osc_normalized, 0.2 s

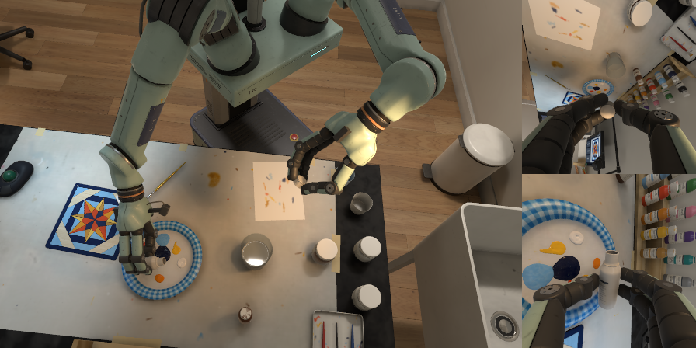R 452 -746 819, 60 -35 -72, 49 -55 68, 26, tips 0 -24 176, 15 24 177, -15 24 177. L 597 -381 1060, -12 -64 -76, 97 -23 4, 10, tips 0 19 176, 15 -10 177, -15 -18 178. Camera 765 -688 1693, -33 34 -88, 64 77 6

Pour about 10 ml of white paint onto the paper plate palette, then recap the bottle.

[-0.001, 0.002, -0.012, -0.057, 0.035, -0.009, 0.86, 0.000, 0.000, 0.000, 0.000, 0.000, 0.000, 0.000, 0.000, 0.000, 0.000, 0.000, 0.000, 0.000, 0.000, 0.000, 1.00, 0.000, 0.000, 0.000, 0.000, 0.000, 0.000, 0.000, 0.000, 0.000]
